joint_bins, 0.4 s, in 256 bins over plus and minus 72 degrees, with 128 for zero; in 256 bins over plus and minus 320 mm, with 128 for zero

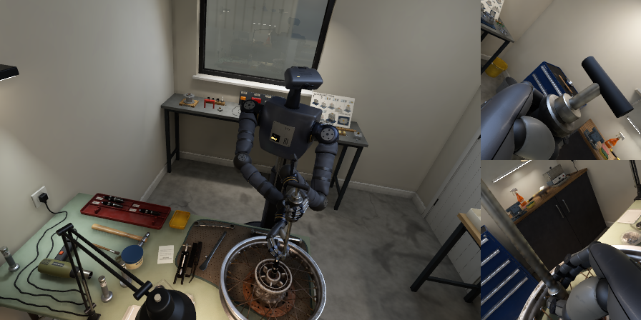R joints 60 -18 -96 54 -10 -59 168, 615 274 267, 52 74 -43, 82 -58 0, 16, tips 15 31 124, 24 62 126, 7 62 125, -9 40 57, -21 40 52. L joints 37 14 -21 111 -37 -79 128, 666 260 543, 99 -9 -7, -9 -100 0, 0, tips 15 -43 120, 19 -52 123, 5 -48 120, -12 -48 119, -26 -66 109. Torso joints 833. Base. Camera 1359 403 1157, -75 -38 -54, -51 85 11

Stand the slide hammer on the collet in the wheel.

124 130 136 129 122 129 122 4 128 128 128 128 128 128 128 128 128 128 128 128 128 128 128 128 127 128 128 127 128 128 0 128 128 128 128 128 128 128 128 128 128 128 128 128 128 128 128 128 128 128
